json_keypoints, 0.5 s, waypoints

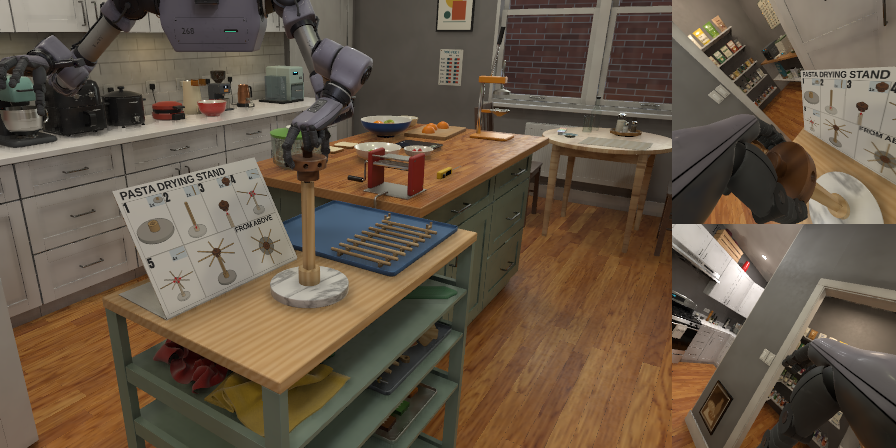R 470 -346 450, 62 9 -78, 79 -9 61, 96, tips 15 -12 123, 26 105 124, 5 106 125, -16 106 122, -40 102 103. L 529 293 322, -1 -2 -100, -55 83 -2, 73, tips 15 -6 125, 25 -94 126, 5 -93 125, -12 -43 56, -28 -40 51. Base. Camera 1696 351 592, -94 0 -34, 0 100 0
{"right": {"points": [395.7, -356.9, 544.2, 424.2, -340.5, 415.0, 515.5, -350.7, 486.0], "thumb": [15.0, -12.1, 123.1], "index": [25.9, 105.4, 124.4], "middle": [5.0, 106.3, 125.3], "ring": [-16.1, 106.2, 121.7], "little": [-39.7, 102.0, 103.2]}, "left": {"points": [529.7, 295.3, 441.5, 503.4, 331.2, 320.8, 554.7, 254.0, 322.3], "thumb": [15.0, -5.9, 124.6], "index": [24.8, -94.0, 125.6], "middle": [5.0, -93.1, 125.3], "ring": [-11.8, -43.1, 55.6], "little": [-27.8, -40.3, 50.7]}, "base": [0.0, 0.0, 0.000]}

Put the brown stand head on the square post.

{"right": {"points": [396.1, -356.6, 544.5, 424.0, -340.5, 415.1, 515.6, -350.6, 485.7], "thumb": [15.0, -12.0, 123.1], "ring": [-16.1, 106.2, 121.8]}, "left": {"points": [529.6, 295.2, 433.8, 508.1, 323.9, 312.8, 549.4, 257.8, 315.0], "thumb": [16.6, -34.0, 121.5], "index": [23.8, -76.4, 126.5], "middle": [5.0, -80.1, 124.4], "ring": [-11.6, -43.2, 55.6], "little": [-27.4, -39.6, 51.3]}, "base": [0.2, 0.2, 0.000]}
